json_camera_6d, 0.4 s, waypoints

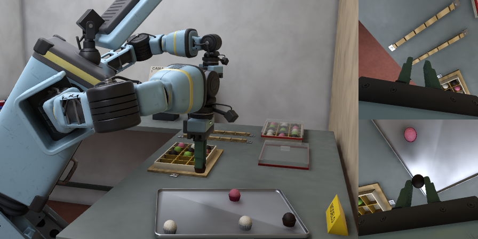R 56 111 1164, -1 98 21, -28 20 -94, 27. L 124 -101 1789, -1 98 22, 48 20 -86, 25. Base. Camera 458, 1 -98 -22
{"right": {"position": [0.056, 0.111, 1.164], "rotation": [0.961, 0.069, -0.268, -0.276, 0.200, -0.940], "gripper": 0.027}, "left": {"position": [0.124, -0.101, 1.789], "rotation": [0.878, -0.092, 0.470, 0.478, 0.196, -0.856], "gripper": 0.025}, "base": [0.000, 0.000, 0.000]}

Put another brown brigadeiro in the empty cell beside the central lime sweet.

{"right": {"position": [0.034, 0.077, 1.306], "rotation": [0.961, 0.070, -0.268, -0.276, 0.205, -0.939], "gripper": 0.025}, "left": {"position": [0.124, -0.101, 1.789], "rotation": [0.878, -0.091, 0.470, 0.479, 0.196, -0.856], "gripper": 0.025}, "base": [0.000, 0.000, 0.000]}
